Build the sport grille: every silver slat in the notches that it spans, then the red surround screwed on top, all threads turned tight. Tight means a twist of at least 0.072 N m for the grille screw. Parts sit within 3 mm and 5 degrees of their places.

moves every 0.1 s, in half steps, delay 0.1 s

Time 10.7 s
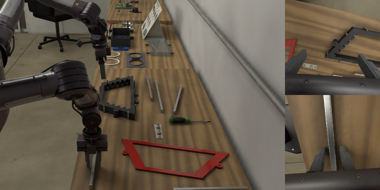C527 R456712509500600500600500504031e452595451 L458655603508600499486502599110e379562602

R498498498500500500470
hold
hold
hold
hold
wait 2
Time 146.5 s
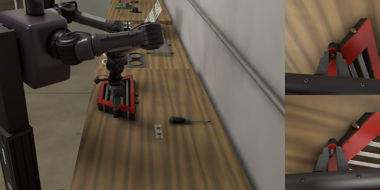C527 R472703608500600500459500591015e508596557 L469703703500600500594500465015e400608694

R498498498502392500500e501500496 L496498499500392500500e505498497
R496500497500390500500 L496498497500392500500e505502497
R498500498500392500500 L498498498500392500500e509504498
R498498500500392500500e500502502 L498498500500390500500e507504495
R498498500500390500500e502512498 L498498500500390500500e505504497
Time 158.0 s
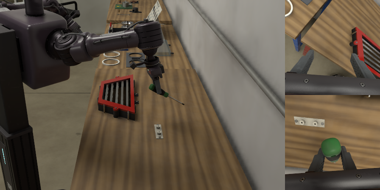C527 R520675601520598495479510597033e506588533 L419661738565576501542465417080e314606690

R435462507489490534500e487446536
R436464505489490534500e484448540
R436466505491492535500e481452541
R435470507491490535500e481456543
R438472506489490533500e485468546
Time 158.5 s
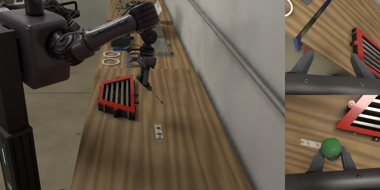C527 R503665603488598485467510594033e502574542 L419661738565576501542465417080e314606690

R438474506489490533500e489480545
R438476506491490535500e487480546
R438482506491490535500e488488549
R438486506489492533500e494500550
R436490505489492533500e494504552
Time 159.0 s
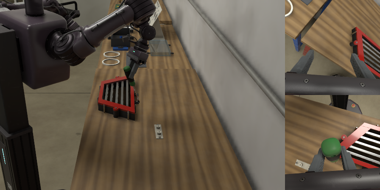C527 R485659606460588473455507589033e498568553 L419661738565576501542465417080e314606690

R440494504491490533500e489500553
R446500503492492529500e490504549
R455504501493494523500
R472512498495496515500
R490518498
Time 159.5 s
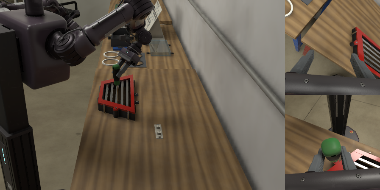C527 R471659607441572463448501585033e497569564 L419661738565576501542465417080e314606690

R499514496500500502500
hold
R499500496
hold
hold
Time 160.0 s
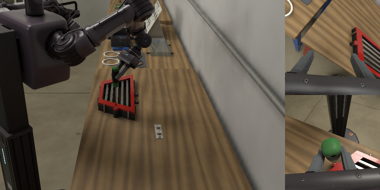C527 R470662607440571462447501585033e498571566 L419661738565576501542465416080e314606690

R499502496
R499506496
R499508496
R500506498
R500506498
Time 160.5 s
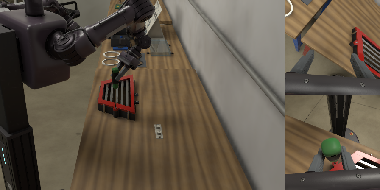C527 R470663607440571462447501585033e498572566 L419661738565576501542465417080e314606690

R499508496500502500500
R499506496500514500500
R498504498500528500500
R498504498500534500500
R498504498502536500500
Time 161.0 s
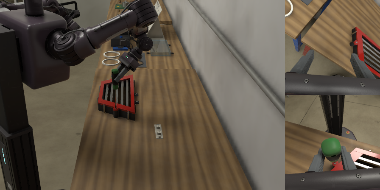C527 R470664608436571471460502592033e501576561 L419661738565576501542465417080e314606690

R498504498500536500500
R500504498500536500500
R498504498500536500500
R498504498500536500500
R498504498500536500500
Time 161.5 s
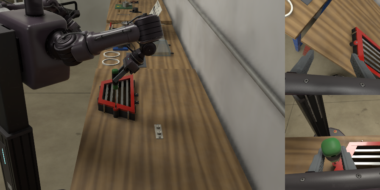C527 R470664608430571494492501600033e506585541 L419661738565576501542465417080e314606690

R498504498500534500500
R498504498500534502500
R500502500500536502500e489522445
R498502500500536500500
R498502498500536500500
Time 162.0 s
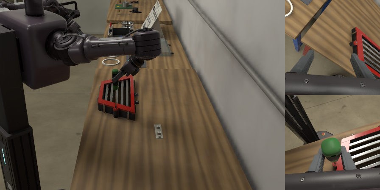C527 R470665609431571517525501597033e505593523 L419661738565576501542465417080e314606690

R498502498500536502500
R500502500500536502500
R498502498498530502500
R498502498500524502500
R498502498500516502500
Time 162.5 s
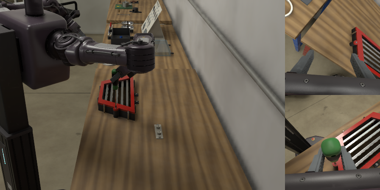C527 R470665609440571537552500585033e499600509 L419661738565576501542465417080e314606690

hold
hold
R498502498498516502500
R498502498498530502500
R498502498500534502500
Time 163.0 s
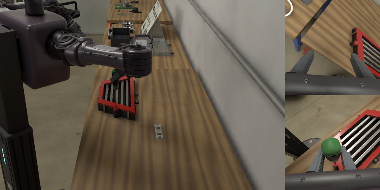C527 R471665609444571543561501579033e497602505 L419661738565576501542465417080e314606690

R498502498500534502500
R498502498500536502500
R500502498500536502500
R500502498497530504500
R500502498497524504500
